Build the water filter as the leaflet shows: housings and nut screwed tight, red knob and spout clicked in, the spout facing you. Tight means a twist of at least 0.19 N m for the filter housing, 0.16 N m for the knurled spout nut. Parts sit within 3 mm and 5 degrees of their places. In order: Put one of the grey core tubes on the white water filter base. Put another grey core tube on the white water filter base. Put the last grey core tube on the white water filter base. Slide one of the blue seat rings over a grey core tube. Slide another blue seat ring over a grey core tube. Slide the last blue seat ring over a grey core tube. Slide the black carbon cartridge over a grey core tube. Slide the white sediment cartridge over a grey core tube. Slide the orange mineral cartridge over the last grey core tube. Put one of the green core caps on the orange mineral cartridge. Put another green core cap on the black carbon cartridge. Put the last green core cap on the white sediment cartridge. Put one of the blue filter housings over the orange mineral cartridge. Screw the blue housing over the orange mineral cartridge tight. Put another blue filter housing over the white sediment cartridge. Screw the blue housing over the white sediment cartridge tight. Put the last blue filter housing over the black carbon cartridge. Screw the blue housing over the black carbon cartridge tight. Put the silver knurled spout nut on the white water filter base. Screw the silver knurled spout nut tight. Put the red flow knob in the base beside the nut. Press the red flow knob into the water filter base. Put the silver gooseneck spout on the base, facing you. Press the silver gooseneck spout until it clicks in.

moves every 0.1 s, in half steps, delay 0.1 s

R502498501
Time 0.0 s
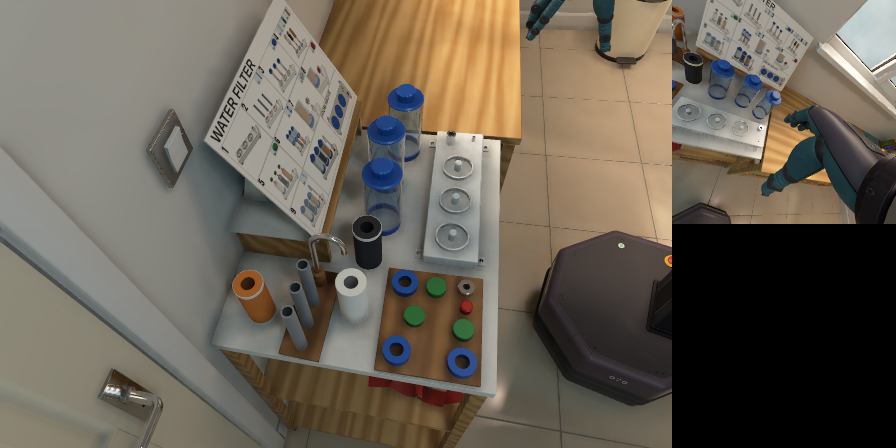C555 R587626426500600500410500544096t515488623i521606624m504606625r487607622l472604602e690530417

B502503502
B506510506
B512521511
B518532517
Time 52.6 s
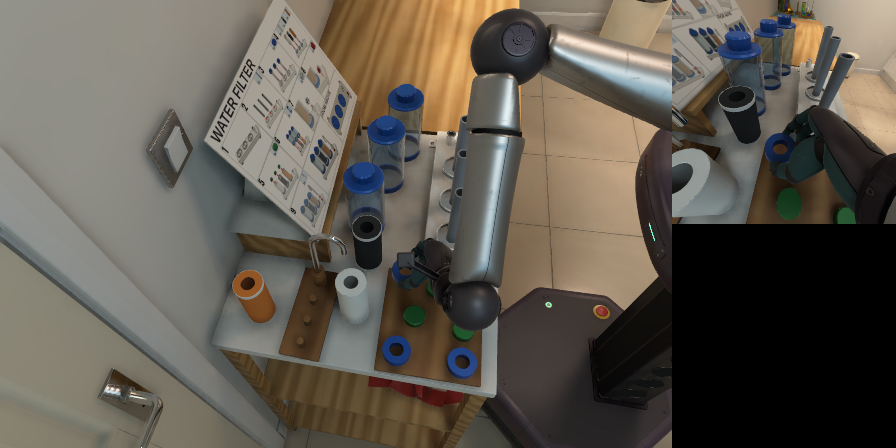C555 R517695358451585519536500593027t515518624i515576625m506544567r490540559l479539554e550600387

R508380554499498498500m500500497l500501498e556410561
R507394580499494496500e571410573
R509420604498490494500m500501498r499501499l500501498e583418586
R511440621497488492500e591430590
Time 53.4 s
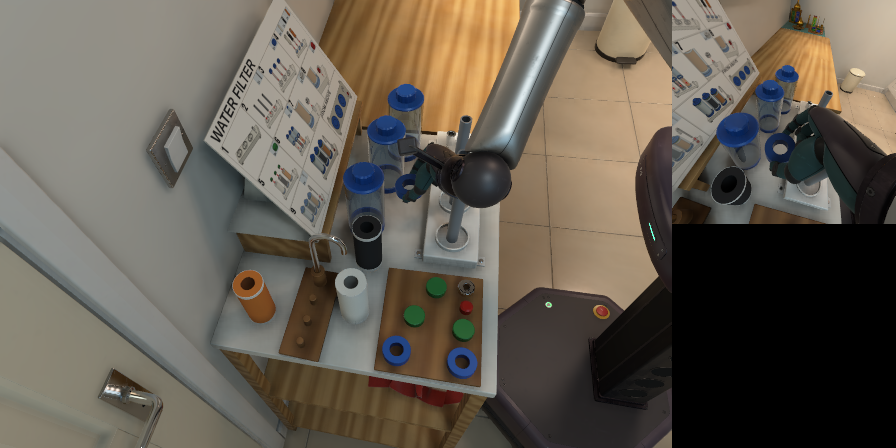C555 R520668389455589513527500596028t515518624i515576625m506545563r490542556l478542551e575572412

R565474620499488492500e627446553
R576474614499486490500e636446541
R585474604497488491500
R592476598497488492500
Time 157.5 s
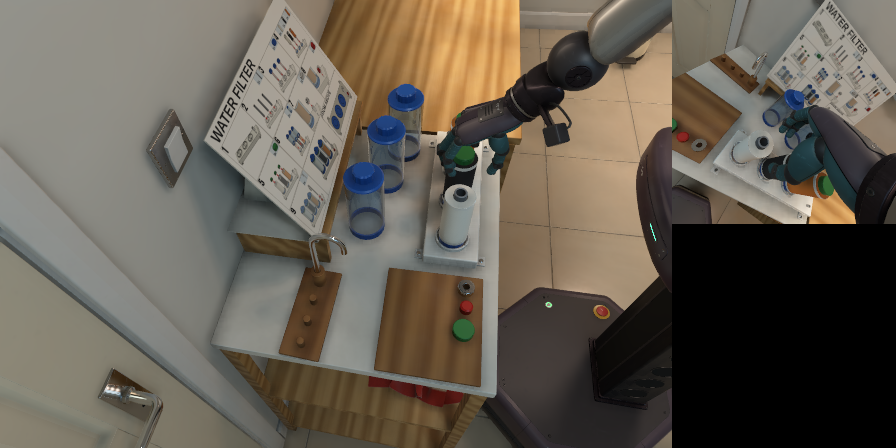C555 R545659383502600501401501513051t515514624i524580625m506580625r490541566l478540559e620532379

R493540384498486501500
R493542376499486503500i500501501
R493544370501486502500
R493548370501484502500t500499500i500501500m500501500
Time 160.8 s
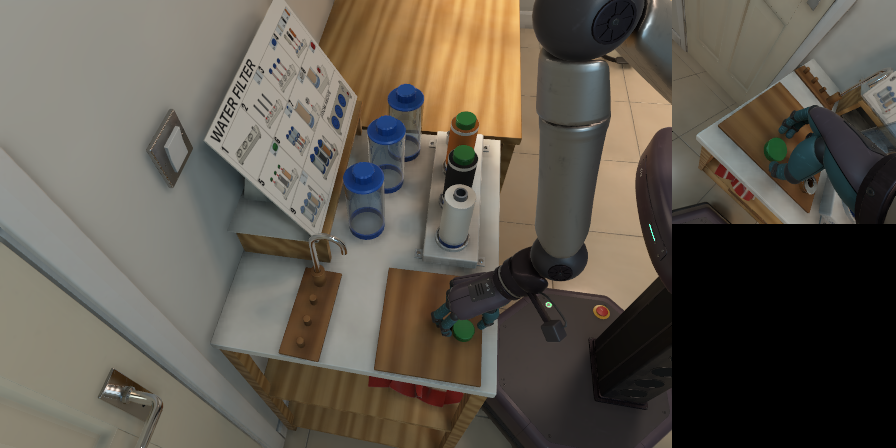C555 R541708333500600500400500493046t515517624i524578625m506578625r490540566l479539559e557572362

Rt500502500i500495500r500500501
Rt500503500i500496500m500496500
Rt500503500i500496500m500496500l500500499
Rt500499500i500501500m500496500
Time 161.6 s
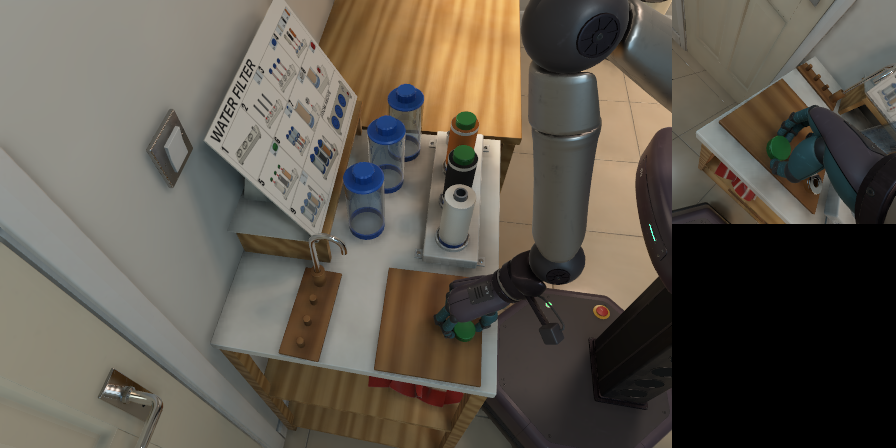C555 R541710333500600500400500493034t515522624i524572625m506570625r490540566l478539559e556575362

Rt501517496i499491498m500492497r500500497l501501497
R503494501t501519495i498489498m500490497r500500497
R503474501r500500497l500500498
R501450504r500500497l500500498
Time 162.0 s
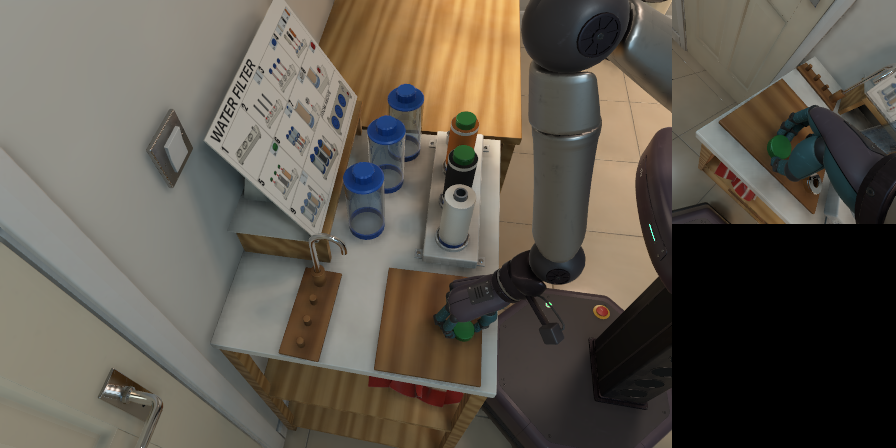C555 R541710333500600500400500493032t516524624i524571625m506570625r490540562l479540556e556575362

R503416516m500491497r500500497l500500498
R504394530
R505384553500506506500r500501497l500501498
R507388573500510513500
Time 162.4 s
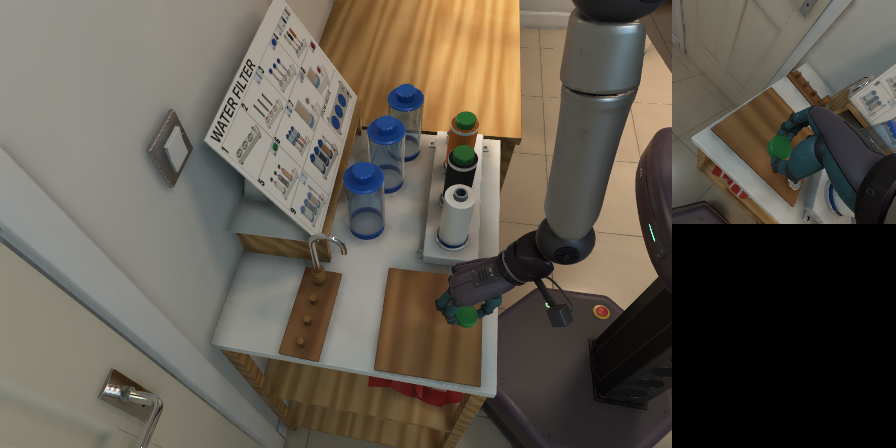C555 R541696336499600500400499494032t516524624i524571625m506570625r490540559l479540554e565562363

R509398592499512517500e606414558
R511406602499512517500t501523494i499488497m499490497r499501499l500501498e609426561
R511412608501512515500t501526492i499487496m499488496r499501499
R511414610501512515500t501524493i499488497m500489496
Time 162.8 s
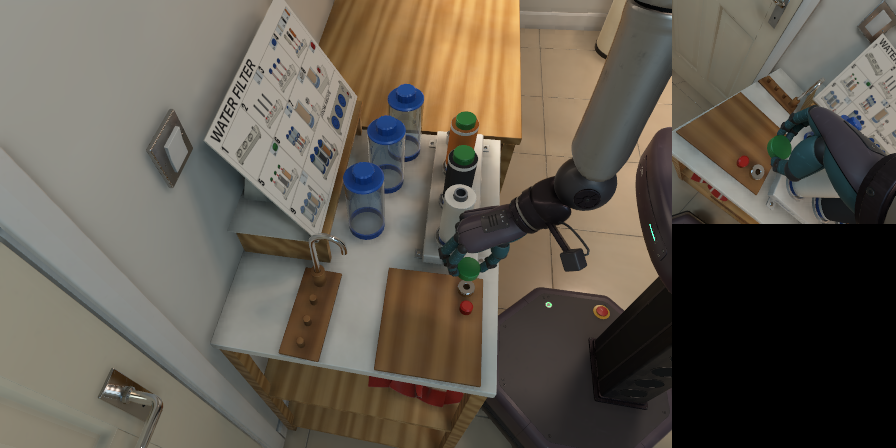C555 R542678351490600500400490500031t515524624i524571625m506570625r490541557l478542552e583546372

R511414610501512516500t501519495i499490498m500491497r500501499
R511418610501512516500
R510430606501512516500r500502499
R509450598501512515500
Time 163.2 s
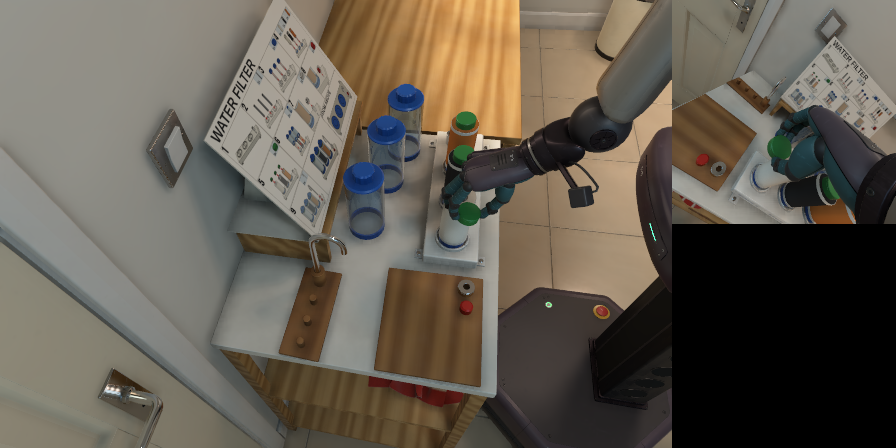C555 R543664370481598502402481507031t515524624i524571625m506570625r490542556l478542551e604536378

R507488571
R505518540
R501528516
hold
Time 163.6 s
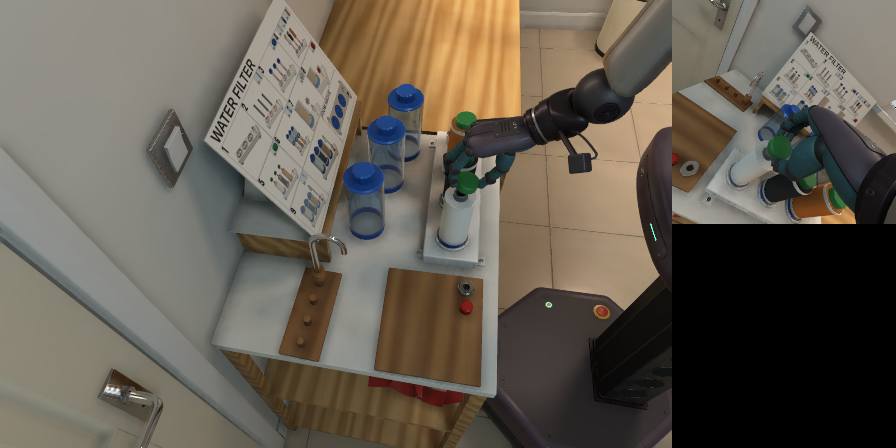C555 R544662381476597502404476512031t515524624i524570625m506570625r490543556l478542551e611534381

R501506502
hold
hold
hold
hold
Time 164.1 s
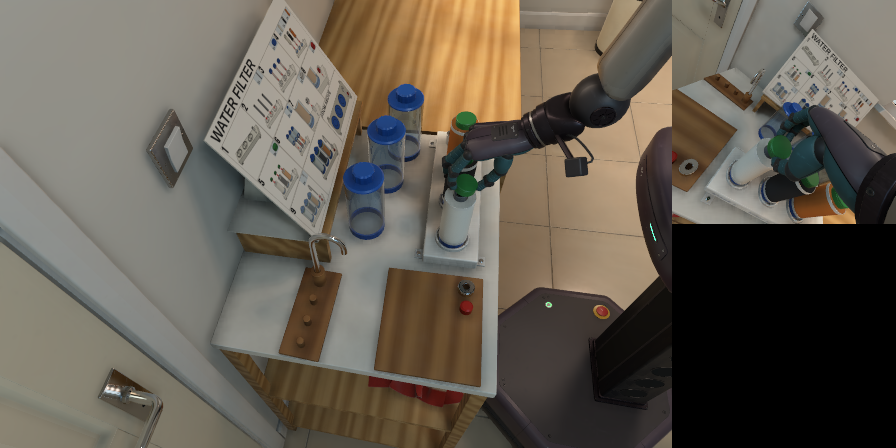C555 R543663382476597503404476512031t515524624i524570625m506570625r490543556l478542551e608536383

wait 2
R502502499499500503500
R502506499
R502512499497500505500
R502514499
R502512499
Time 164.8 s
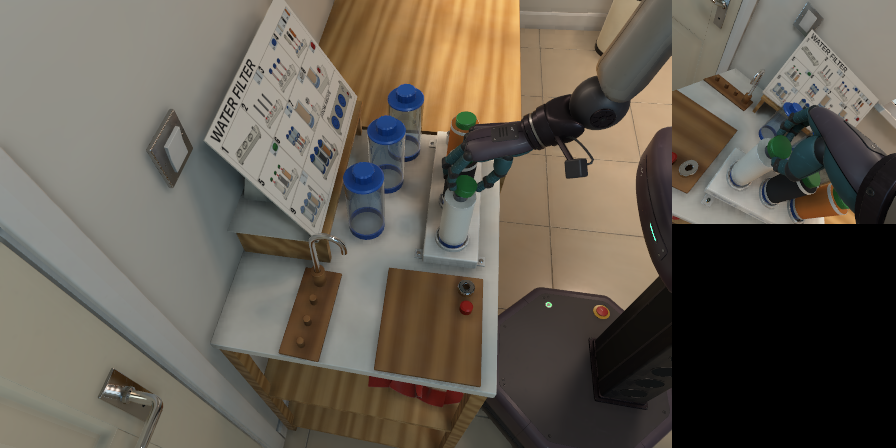C555 R543664382475597502404475512031t515524624i524570625m506570625r490543556l478542551e607537385

R500508500499500503500
R500504500
R498502501
R496500501
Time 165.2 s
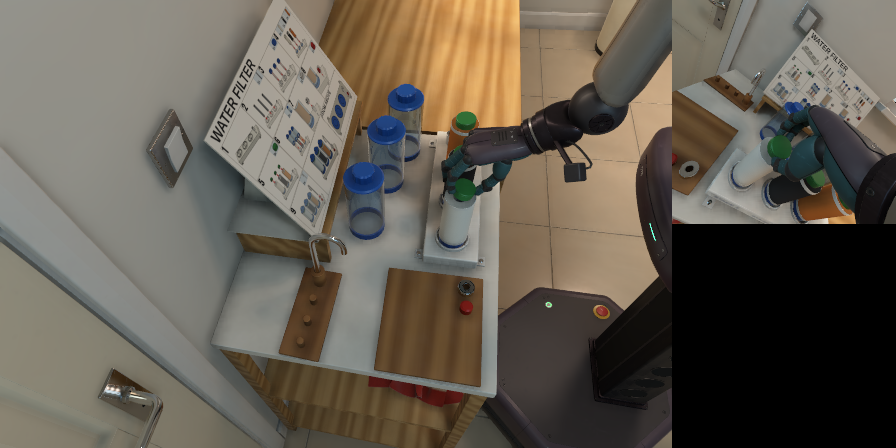C555 R543666382473596501404473512031t515524624i524570625m506570625r490543556l478542551e604539388

R494500502499500498500
R494502502499500492500
R494504502497500486500t503519495i498489497
R496506499497500480500
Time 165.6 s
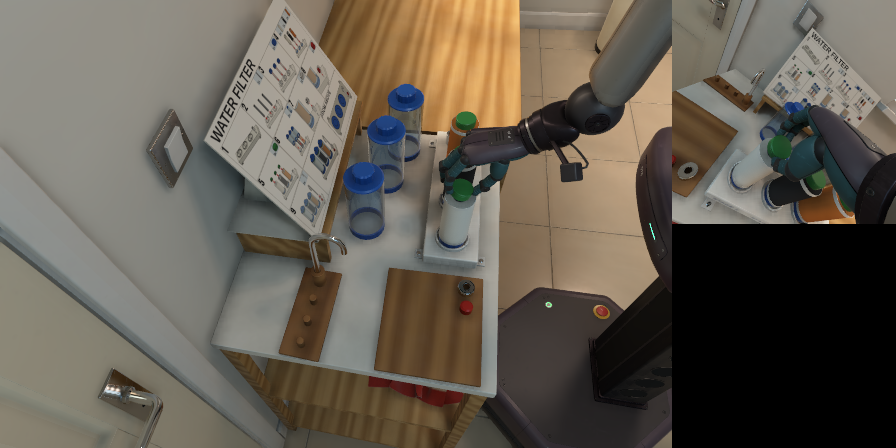C555 R542666382475597501404475512031t515524624i524570625m506570625r490543556l478542551e603539388

R496504499496500476500
R498502501497500480500
hold
hold
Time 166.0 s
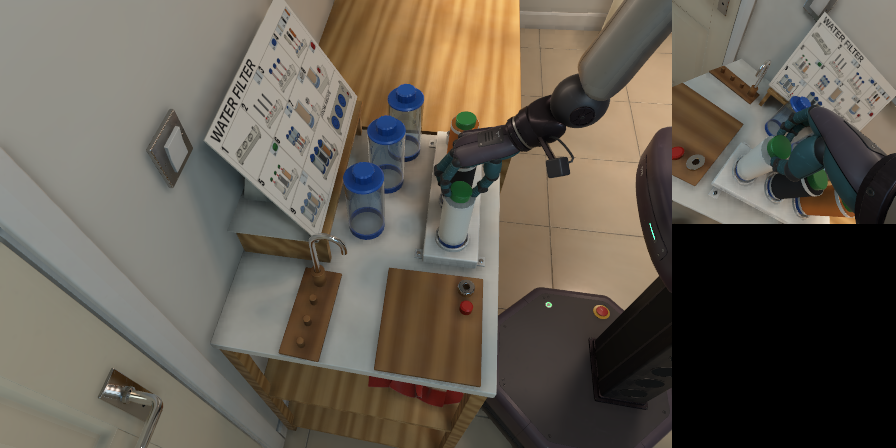C555 R541668382487599499402487512031t516524624i524570625m506570625r490543556l478542551e605537385

hold
hold
R500502500500500494500
R500504500498500488500t500519494
R500506500499500485500
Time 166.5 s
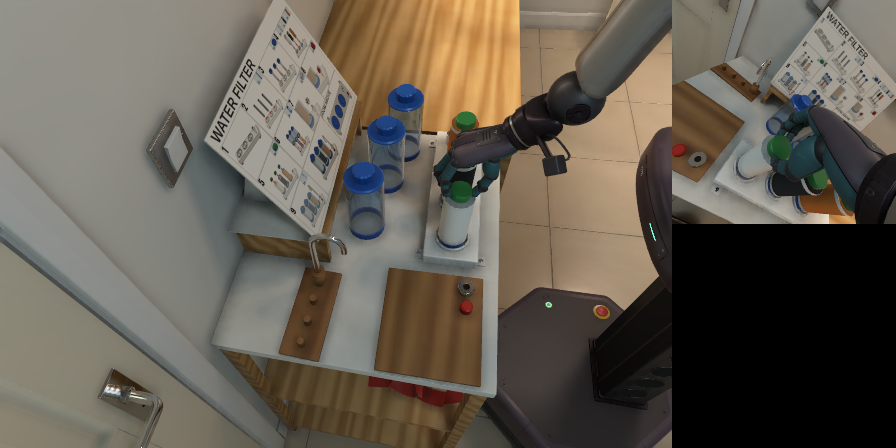C555 R542668382489599499401490512031t516524624i524570625m506570625r490543556l478542551e605537384

R500504500498500488500t500515496i499492498m500494498
Rt501505499i500497499m500498499
R503500501499502496500t501499500i500501500m500501500
Rt501497500i500503500m500503500
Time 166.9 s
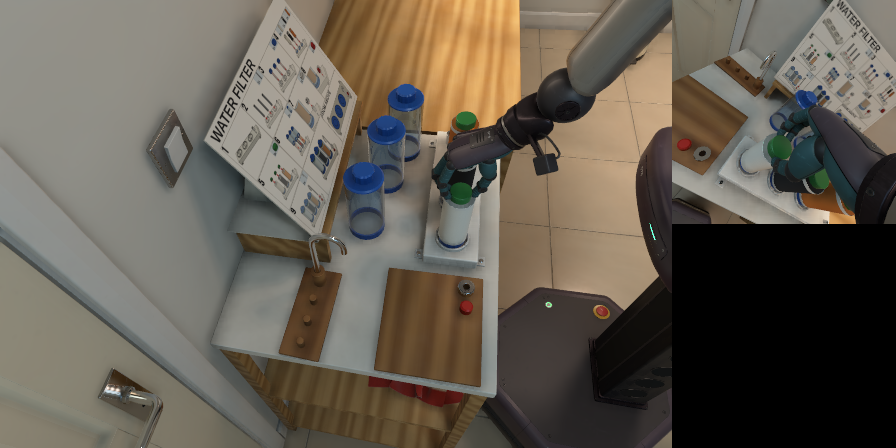C555 R542669382497600498401497512032t515524624i524571625m506570625r490543556l478542551e605537383

Rt501495500i500505500m500505500
Rt500491500i500509500m500509500r500498504l500498504
Rt499493500i500506500m500506500r500499503l500499503
Rr500498507l501498506
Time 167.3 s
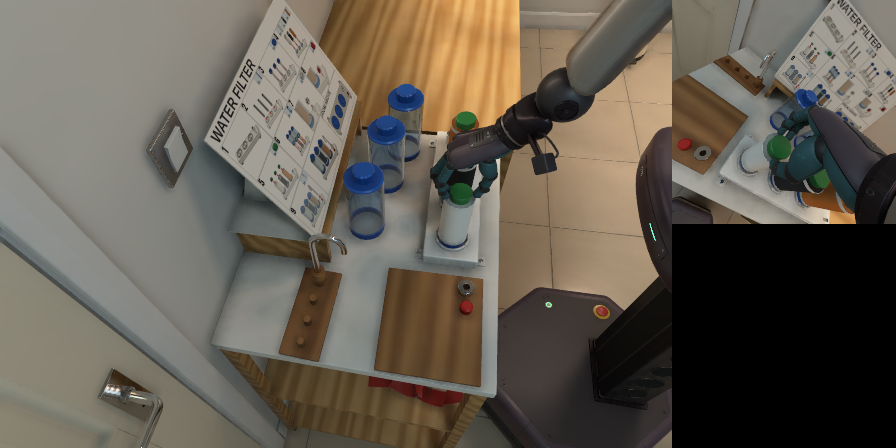C555 R542669382498600498401498513043t516518624i524576625m506576625r490543556l478541551e605537383

R503494501t499499500r500499504l500499503
R499476503r500500504l500500503
R489454506m500501500r500500502l500500502
R461440515r500500502
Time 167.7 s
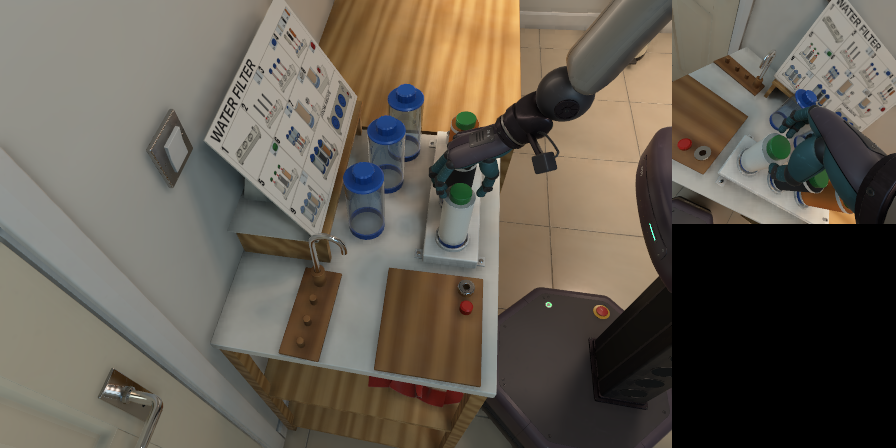C555 R542668382498600498401498513051t515514624i524580625m506579625r490541563l478540557e606536382

R429442528502498499500t500499500i500502500m500502500r500500502
R397456538r500500502l501500501
R380474544t500498500i500502500m500502500r500499501
R374486546501498497500r500499501
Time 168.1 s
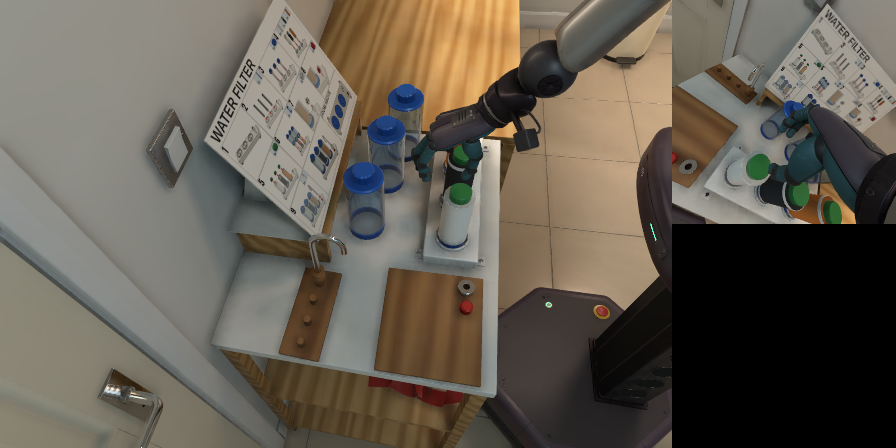C555 R532659386498600499401498513053t515513624i524581625m506581625r490541565l478540558e610535382

R374490546t500498500i500502500m500502500l500500501
R380490544502498499500
R390492543
R420506531
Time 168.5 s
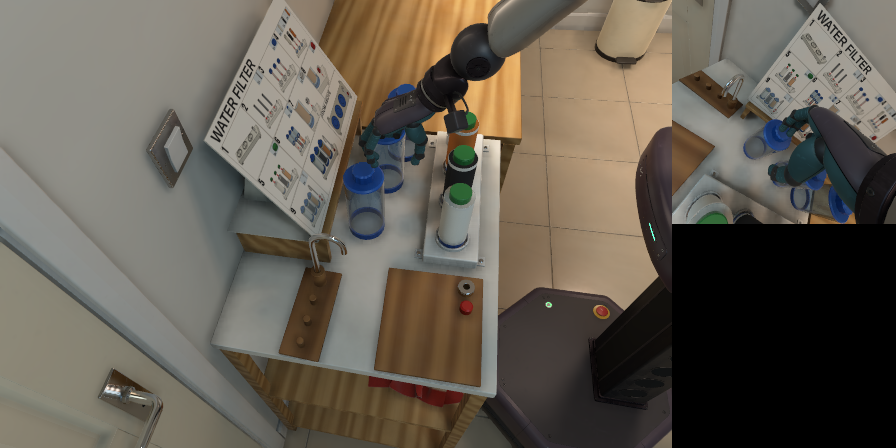C555 R510657393500600499401500511056t515511624i524583625m506583625r490540566l479539559e598541387

R449518519
R477520508
R491512505
R499504503502500499500
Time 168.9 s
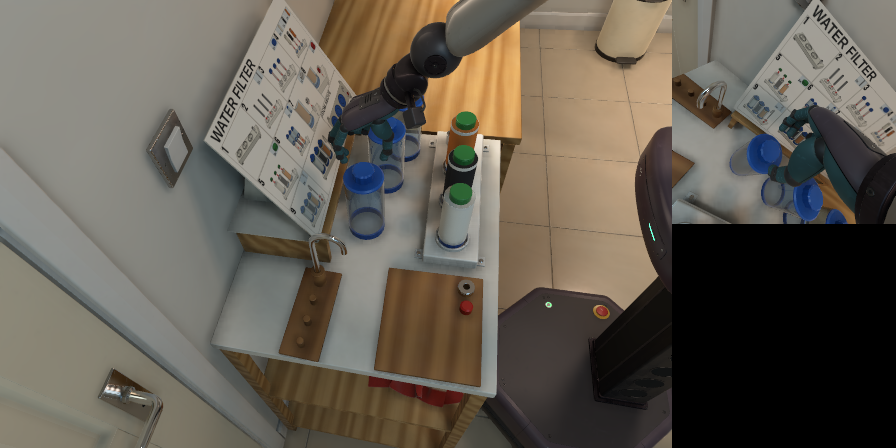C555 R498659397499600499401500511057t515511624i524583625m506583625r490540566l479540560e590546391

hold
hold
hold
hold
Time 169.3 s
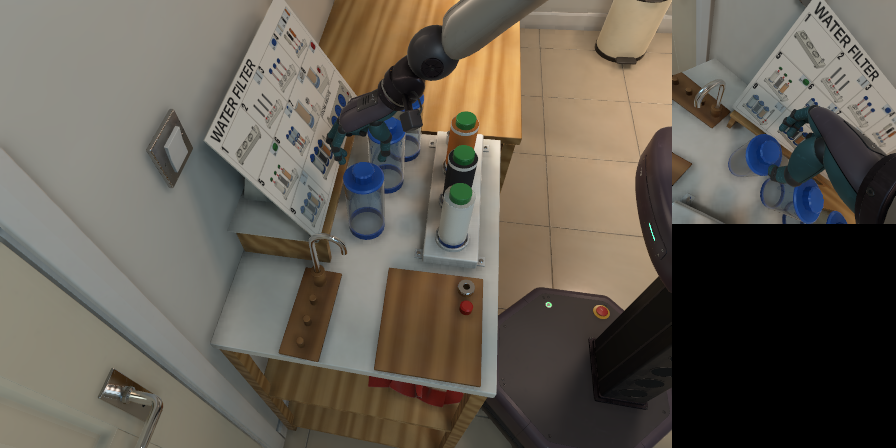C555 R498659398500600500401500511057t515511624i524583625m506583625r490540566l479540560e589547390

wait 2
R504520501t500501500i500499500m500499500
R504540501498498501500m501500500
R504554499t501508500i499496500m500497500r500500499l500500499
R502552499t500505500i500495500m500496500r500500501l500499500
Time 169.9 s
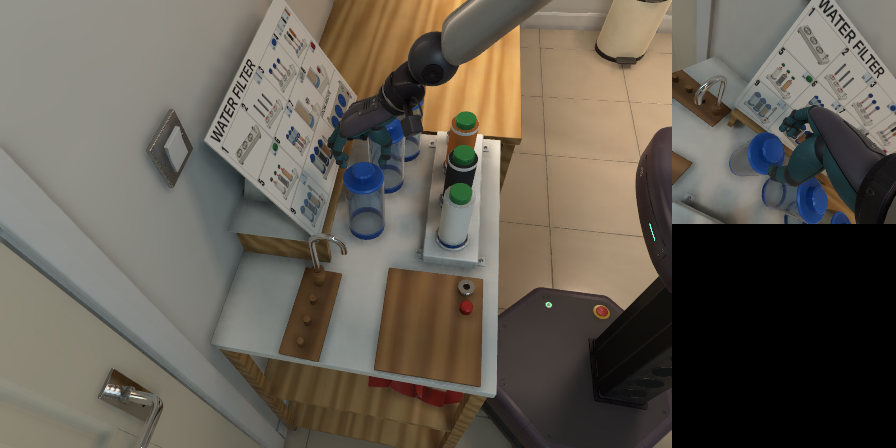C555 R498663398500600500401500511056t515512624i524582625m506582625r490540566l479540560e588548391

R502534499500502500500t500505500i500495500m500495500r500500501
Rt500503500i500495500m500496500r500500501
Rt500503500i500495500m500496500
R503500501500498500500t500503500i500495500m500496500
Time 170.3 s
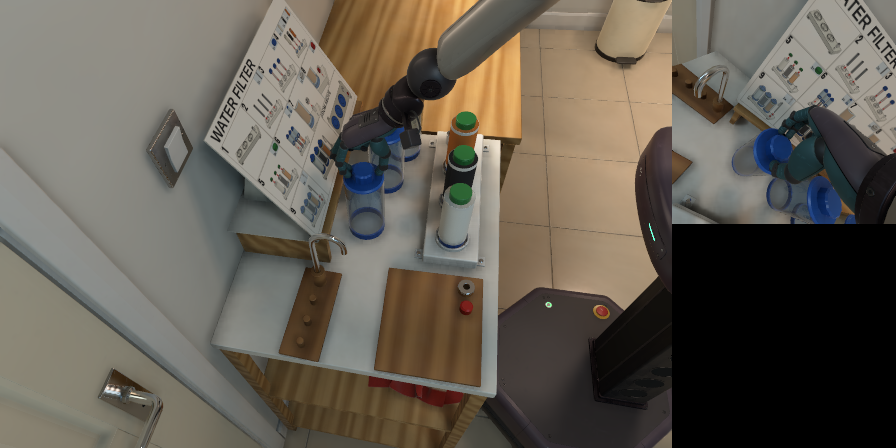C555 R498669398500600499401500511044t515518624i524576625m506577625r490540567l478539560e584551392

Rt500503500i500496500m500496500
R503500501500500500500t500503500i500495500m500496500
R502498499t500498500i500501500m500496500
Rt500506499i499497499m500497499r500500499
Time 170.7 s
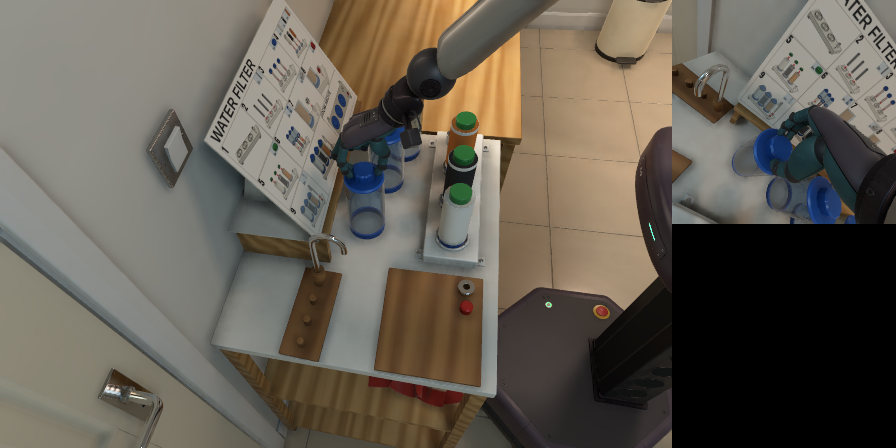C555 R498669398500600500401500511038t515520624i524572625m506573625r490540567l478539560e584551393

Rt502523495i498490498m500491497r500500497l501501498
Rt504537488i498482496m500485495
Rt503529492i499486497m500488496r500500497l501501497
R502494499t502530491i499484496m499485495r500500497
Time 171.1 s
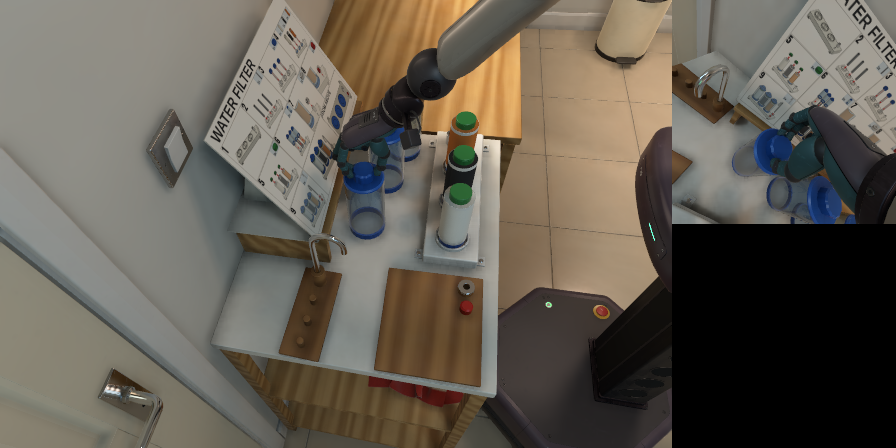C555 R498669398500600500401500511035t515522624i524571625m506572625r490540564l479539558e584551392

R502476499t502530490r500500497l501500498
R502452499t503531490i498483496r500500497l500500498
R503416501t503534488i497483495m500484494r500500497l500500498
R503390501t504534488i497482495m500483494l500500498
